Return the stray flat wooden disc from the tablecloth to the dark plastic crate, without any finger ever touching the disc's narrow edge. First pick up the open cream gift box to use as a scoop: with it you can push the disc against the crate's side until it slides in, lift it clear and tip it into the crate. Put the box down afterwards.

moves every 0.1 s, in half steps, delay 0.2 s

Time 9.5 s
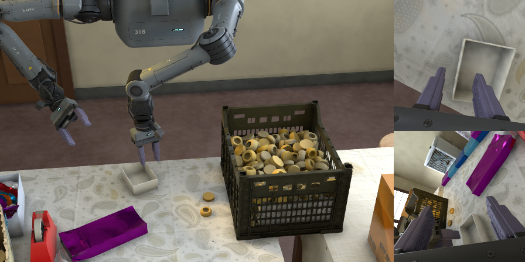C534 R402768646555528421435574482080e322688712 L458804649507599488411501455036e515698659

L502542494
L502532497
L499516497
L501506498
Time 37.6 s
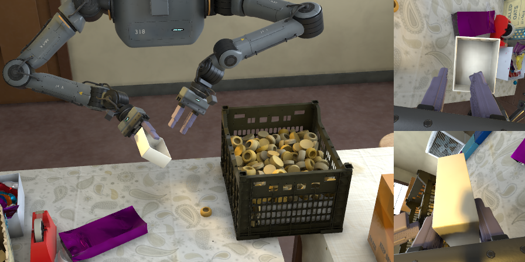C534 R462770632558532425436574482046e346736692 L481762636445574462424437486036e588687682

L464556478510500507500
L467546480503500502500
L474536482
L479530488
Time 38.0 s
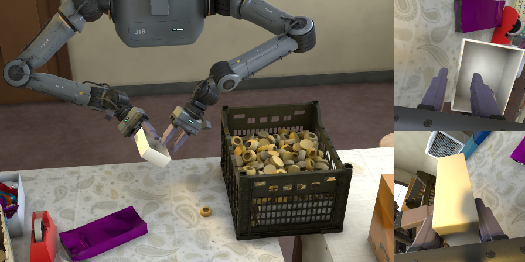C534 R462770632558532425436574482046e346736692 L473774630440574468429433480036e581696676

L487518494
hold
L501500498
L501500498500500500464
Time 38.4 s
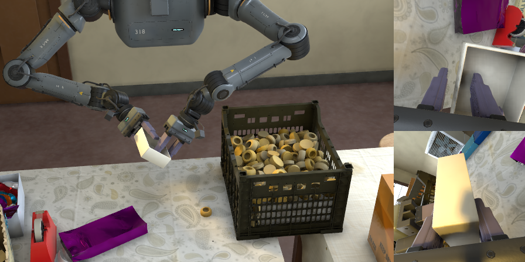C534 R462769632558532425436574482046e346736692 L469778629440573468429433480036e578699674

hold
hold
hold
hold
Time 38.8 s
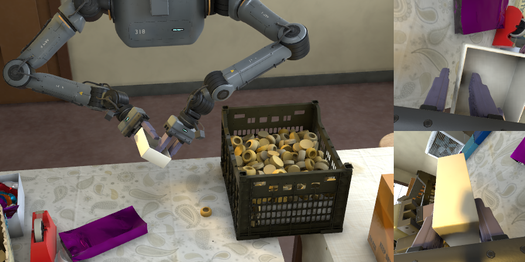C534 R462769632558532425436574482046e346736692 L470778628440573468429433480018e577699674

hold
L499498502
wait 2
R501502498500498500525
hold
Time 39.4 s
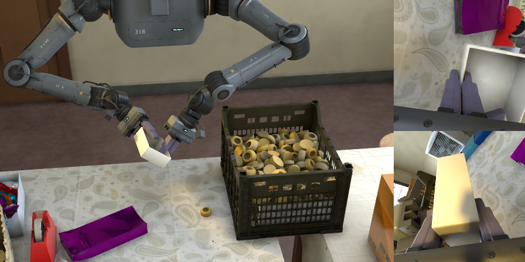C534 R462769632558531425436575482047e346736693 L470778629440574468428433480006e578699674

hold
hold
hold
hold
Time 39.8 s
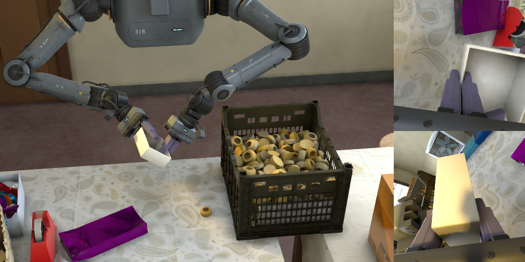C534 R462769632558531425436575482047e346735693 L470778628441574467428433479006e578699674

hold
hold
hold
hold
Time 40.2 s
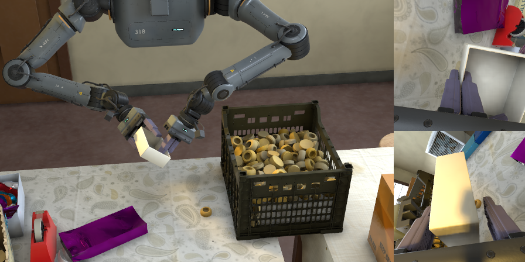C534 R462770632559531425436575481072e346735692 L470778629440573468429433480006e578699674

R499500502
R493496510
R483490522
R463484540
R444478557500500500503
R423484552
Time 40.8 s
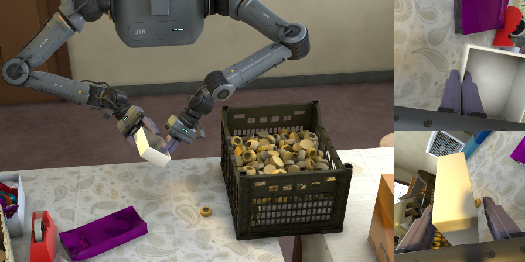C534 R459768635559531425436575481072e341733696 L470778628440573468429433480006e578699674

R408494532500500500504
R399502513 L496504502502498497500e490488490
R397508505 L493512507504498491500e478488483
R396512499 L489524517508496481500
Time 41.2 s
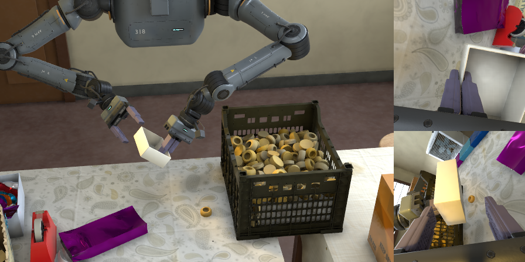C534 R441765645558532425436575482076e328716708 L470778629441574468428433479006e577698673

R396512499500500500504 L486534524511494473500
R398510501 L482538529511492469500
R402510501 L481540531511492466500
R422508500 L484540530511492466500
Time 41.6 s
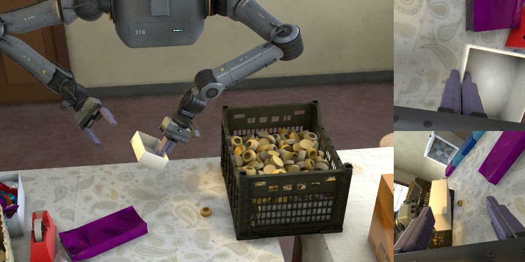C534 R418768645558532425436575482080e322698718 L467784633454584471420447473006e565696666

R450506499 L483540532513492467500
R477504499 L483540532514490466500
L483540532512490465500
L483542532511492466500
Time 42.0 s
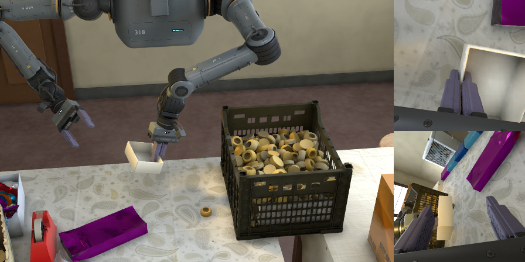C534 R403769645559532425436575481080e321690722 L463793640478595478412471463006e543697659

R500500500 L484548530513492467500
L489558524509494477500
L494564513503498488500e449534511
L501556506e474530509
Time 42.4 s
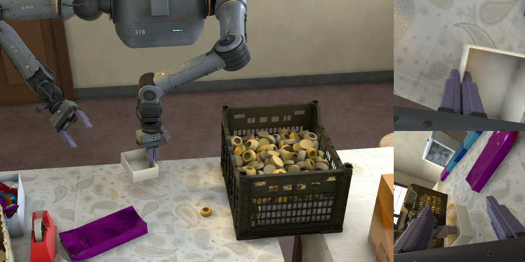C534 R403769644558532425436575482080e321690722 L459804646503599486410497456006e521703659

L500540500e491522506
L500524500
L500516500
hold
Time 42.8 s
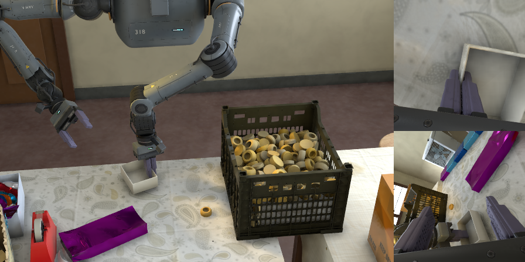C534 R403770644558532425436575482080e321690722 L459815647507599487410500456006e517708660

hold
L500500500500500500524
hold
hold
